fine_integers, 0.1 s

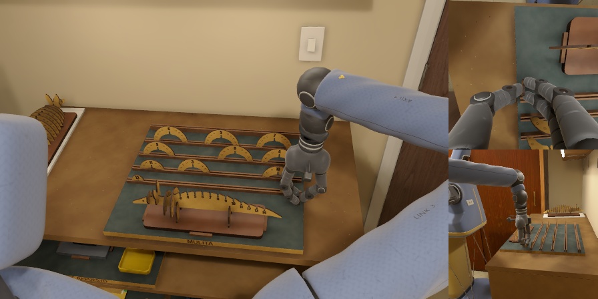R 666 -364 57, 0 6 -100, 7 100 6, 0, tips 0 -11 176, 15 10 178, -15 10 178. Base. Camera -147 -307 905, 75 14 -65, 14 -99 -4
66562,-36440,5680,1088,31355,1019,0,0,-1102,17603,1517,973,17800,-1517,1018,17777,0,0,0

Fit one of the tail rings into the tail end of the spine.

66584,-36402,6826,1084,31374,1023,0,0,221,16939,1517,-153,17380,-1517,11,17370,-3,-2,2
